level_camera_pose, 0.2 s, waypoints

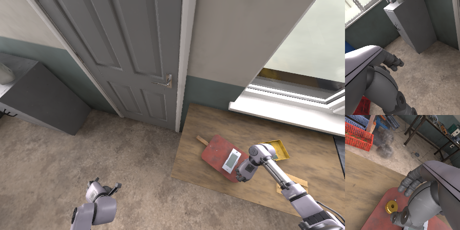R 424 879 47, -1 100 1, -56 0 -83, 40, tips 15 19 125, 23 74 125, 5 75 125, -11 40 66, -27 38 60. L -348 774 -18, -5 99 12, 92 9 -39, 96, tips 15 12 123, 26 -105 124, 5 -106 125, -16 -106 122, -40 -102 103. Base. Head -15 63. Camera 953, 0 89 45, 100 0 0
R606720262499600501444500417040t500500500i500500500m500500500r500500500l500500500 L413693246495599512592509461096t500500500i500500500m500500500r500500500l500500500 B500500500 E500500

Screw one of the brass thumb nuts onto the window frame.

R606720262500600501472500404040i500499500m500499500r500500499l500499500
